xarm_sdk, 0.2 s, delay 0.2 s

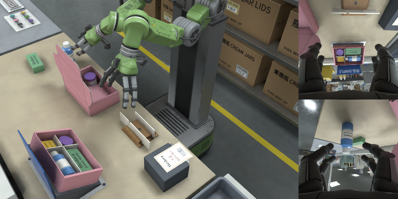R 462 -205 131, 45 -65 -62, 79 61 -7, 70, tips 19 -43 146, 18 43 146, -18 43 146, -18 -43 146. L 560 270 224, 42 6 -90, 0 100 7, 126, tips 18 74 147, 18 -74 147, -18 -74 147, -18 74 147. Base. Camera 961 962 977, -44 -56 -70, -78 62 0
right.set_servo_cartesian([462.4, -205.2, 131.4, -173.5, 51.8, 133.1])
right.set_gripper_position(470)
right.move_thumb(18.9, -42.9, 146.1)
right.move_index(18.4, 42.8, 146.2)
right.move_middle(-18.4, 42.7, 146.1)
right.move_ring(-18.4, -42.7, 146.2)
left.set_servo_cartesian([560.3, 269.8, 223.5, 175.6, 24.9, 178.0])
left.set_gripper_position(850)
left.move_thumb(18.4, 74.0, 146.6)
left.move_index(18.4, -74.0, 146.6)
left.move_middle(-18.4, -74.0, 146.6)
left.move_ring(-18.4, 74.1, 146.5)
base.move(0.0, 0.0, 0.0)

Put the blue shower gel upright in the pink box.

right.set_servo_cartesian([463.7, -223.1, 118.0, -179.8, 55.2, 126.4])
right.set_gripper_position(473)
right.move_thumb(18.9, -43.1, 146.1)
right.move_index(18.4, 43.2, 146.2)
right.move_middle(-18.4, 43.0, 146.1)
right.move_ring(-18.4, -43.0, 146.2)
left.set_servo_cartesian([560.7, 269.7, 223.2, 175.6, 24.9, 178.0])
left.move_index(18.4, -74.1, 146.5)
